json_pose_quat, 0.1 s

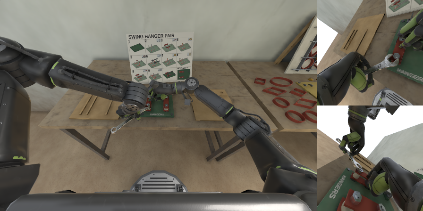R 491 45 44, 2 62 -79, 1 79 62, 0, tips 21 44 80, 17 50 125, 6 44 75, -10 40 66, -22 38 60. L 380 115 37, -5 -13 -99, -61 -79 13, 4, tips 15 -33 107, 18 -58 107, 7 -45 62, -10 -43 56, -22 -42 51. Base. Head 0 50. Camera 95 1 463, 65 0 -76, 0 -100 0
{"right": {"position": [0.491, 0.045, 0.044], "rotation": [0.011, 0.007, 0.946, 0.325], "gripper": 0.000, "thumb": [0.021, 0.044, 0.080], "index": [0.017, 0.050, 0.125], "middle": [0.006, 0.044, 0.075], "ring": [-0.010, 0.040, 0.066], "little": [-0.022, 0.038, 0.060]}, "left": {"position": [0.380, 0.115, 0.037], "rotation": [0.069, 0.945, -0.321, -0.005], "gripper": 0.004, "thumb": [0.015, -0.033, 0.107], "index": [0.018, -0.058, 0.107], "middle": [0.007, -0.045, 0.062], "ring": [-0.010, -0.043, 0.056], "little": [-0.022, -0.042, 0.051]}, "base": [0.000, 0.000, 0.000], "head": [-0.001, 0.871]}

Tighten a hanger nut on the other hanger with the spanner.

{"right": {"position": [0.490, 0.046, 0.033], "rotation": [0.007, 0.006, 0.947, 0.320], "index": [0.016, 0.053, 0.125], "middle": [0.006, 0.043, 0.075]}, "left": {"position": [0.386, 0.112, 0.038], "rotation": [0.080, 0.944, -0.320, -0.003], "gripper": 0.000, "thumb": [0.021, -0.056, 0.093], "index": [0.023, -0.036, 0.092], "middle": [0.007, -0.044, 0.063], "little": [-0.022, -0.042, 0.050]}}
